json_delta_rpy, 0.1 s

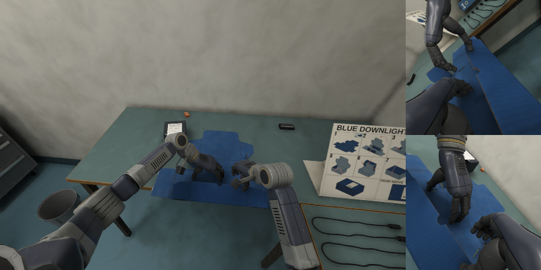R 514 -95 59, 5 2 -100, 91 41 5, 59, tips 15 11 124, 21 85 125, 4 85 125, -12 86 122, -28 87 110. L 543 37 14, 1 -3 -100, -4 100 -3, 96, tips 15 14 122, 21 -105 124, 4 -107 124, -12 -108 121, -28 -105 102. Base. Camera 113 10 645, 75 8 -66, 11 -99 0

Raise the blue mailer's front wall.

{"right": {"position": {"x": -15.4, "y": -0.3, "z": 8.2}, "rotation": {"roll": 1.9, "pitch": -4.1, "yaw": 0.3}, "grip": 0.48}, "left": {"grip": 0.80, "thumb": {"thumb_x": 0.3, "thumb_y": -7.2, "thumb_z": 0.5}, "index": {"index_x": -0.5, "index_y": 3.7, "index_z": 0.8}, "middle": {"middle_x": -0.3, "middle_y": 2.3, "middle_z": 0.0}}}
